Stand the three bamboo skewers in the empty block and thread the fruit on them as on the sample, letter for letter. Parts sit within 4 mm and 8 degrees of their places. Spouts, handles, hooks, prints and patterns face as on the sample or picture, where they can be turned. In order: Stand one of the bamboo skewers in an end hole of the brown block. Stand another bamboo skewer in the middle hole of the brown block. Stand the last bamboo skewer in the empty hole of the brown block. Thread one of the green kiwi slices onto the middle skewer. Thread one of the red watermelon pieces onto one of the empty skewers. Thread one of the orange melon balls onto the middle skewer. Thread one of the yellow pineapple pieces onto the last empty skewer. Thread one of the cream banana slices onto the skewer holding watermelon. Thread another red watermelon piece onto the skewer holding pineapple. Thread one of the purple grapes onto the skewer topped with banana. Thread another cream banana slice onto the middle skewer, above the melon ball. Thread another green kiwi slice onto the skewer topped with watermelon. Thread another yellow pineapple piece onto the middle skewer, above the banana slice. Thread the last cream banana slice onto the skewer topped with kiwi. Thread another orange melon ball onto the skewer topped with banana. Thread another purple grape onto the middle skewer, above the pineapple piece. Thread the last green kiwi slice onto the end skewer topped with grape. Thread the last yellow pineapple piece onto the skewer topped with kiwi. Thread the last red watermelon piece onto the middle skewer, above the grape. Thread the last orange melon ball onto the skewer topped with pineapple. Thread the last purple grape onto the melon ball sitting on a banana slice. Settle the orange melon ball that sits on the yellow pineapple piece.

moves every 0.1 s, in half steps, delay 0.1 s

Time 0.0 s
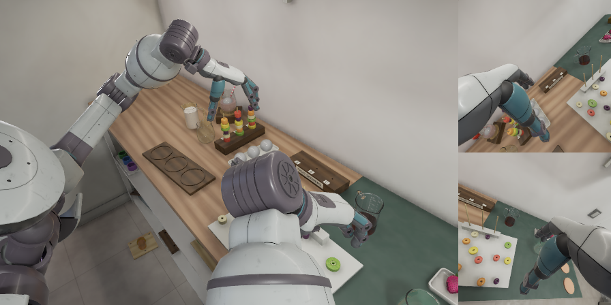C537 R527630335500600500595500532119t521486652i530630654m506630655e488621221 L489615448500600500405500469119t521514652i530370654m506370654e384616502

hold
R500494500 L500494500e509510500
R498480499e506504510 L498480499e525518495
R498462499e510502516 L498462499e536518492
R500450500e509492521 L498450499e543510487
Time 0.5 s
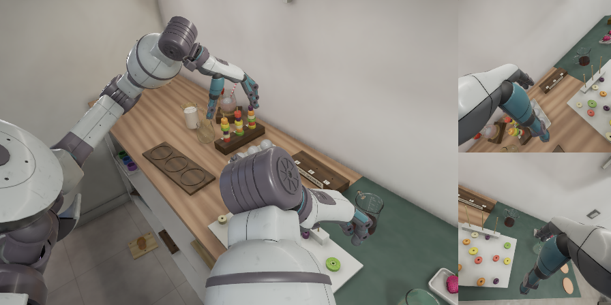C537 R527627335500600500595500532119t521486652i530630654m506630655e488621222 L488612448500600500405500469119t521514652i530370654m506370654e386618502

R500446500e503474515 L498446499e537498486
R497450501e501468512 L500452500e529488488
R500456500e499470506 L500456500e524486488
R500456500e499470506 L502458501e523486487
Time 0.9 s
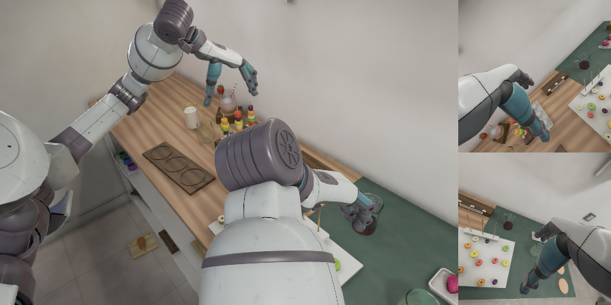C537 R526615335500600500595500532119t521486652i530630654m506630655e489616225 L488600448500600499405500469119t521514652i530370654m506370654e394617499

R502458501e499468506 L503458499e524486485
R502462501e497468505 L503462499e524488485
R502474501e496476503 L503474499e521496486
R502490501e499492502 Le520512488
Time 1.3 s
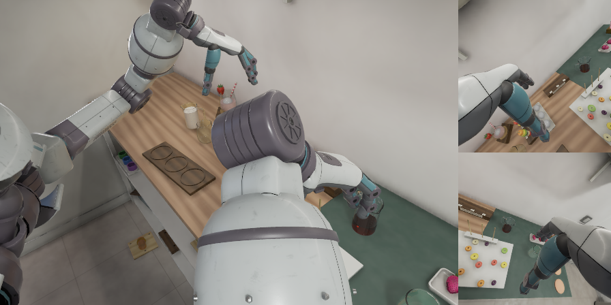C537 R527607335500600500595500532119t521486652i530630654m506630655e489609227 L489592448500600499405500469119t521514652i530370654m506370654e399615496

L502502501
hold
hold
hold
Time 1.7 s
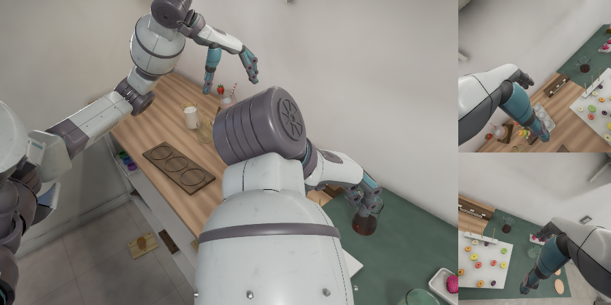C537 R527608335500600500595500532119t521486652i530630654m506630655e489610227 L489593448500600500405500469119t521514652i530370654m506370654e400616495

hold
B498503500
B495508500
B492514500
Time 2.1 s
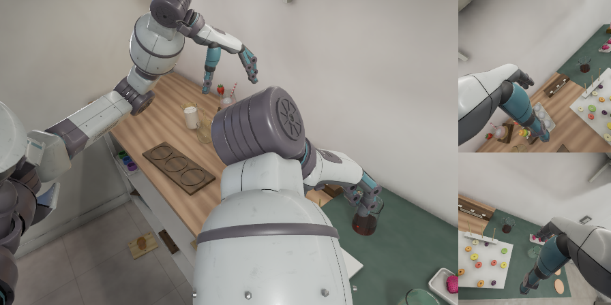C537 R527608335500600500595500532119t521486652i530630654m506630655e489610227 L489593448500600500405500469119t522514652i530370654m506370654e400616495

B488520500
B485525500
B482529500
B481532500
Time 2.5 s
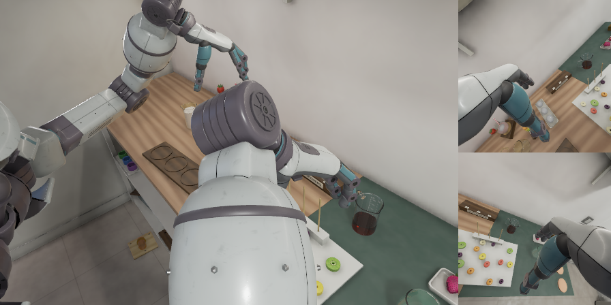C537 R519607342500600500595500532119t521486652i530630654m506630655e482610233 L481593455500600500405500469119t522514652i530370654m506370654e394616501

B479535500
B478538500
B477539500
B477538500
